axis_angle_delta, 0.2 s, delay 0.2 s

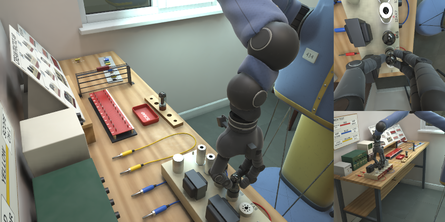R 718 227 123, -4 3 -100, -99 10 4, 15, tips 0 -19 175, 15 19 177, -15 18 177. Base. Camera 1053 538 632, -35 -75 -57, -90 43 -1

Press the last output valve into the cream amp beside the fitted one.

position: -0.1 -0.1 0.0; rotation: 0.70 -0.67 -0.24 0.1; gripper: 2.1; thumb: 0.0 -0.4 0.1; index: 0.0 0.4 0.0; middle: 0.0 0.4 0.0
